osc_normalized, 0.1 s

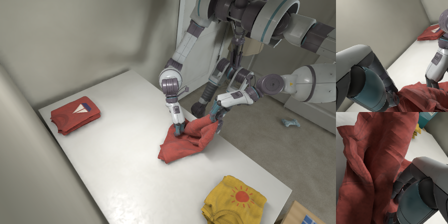R 568 108 21, 0 0 -100, 45 89 0, 30, tips 21 33 153, 29 84 154, 6 84 154. L 527 280 245, 28 -15 -95, -85 43 -31, 0, tips 21 -47 153, 26 -64 155, 6 -60 154. Base. Camera 1062 527 841, -48 -49 -73, -75 66 5

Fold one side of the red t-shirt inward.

[-0.001, -0.004, 0.019, 0.000, 0.000, 0.000, 0.49, 0.000, 0.000, 0.000, 0.000, 0.000, 0.000, 0.000, 0.000, 0.000, 0.000, 0.000, 0.000, 0.000, 0.000, 0.000, 1.00, 0.000, 0.000, 0.000, 0.000, 0.000, 0.000, 0.000, 0.000, 0.000, 0.000, 0.000, 0.000]
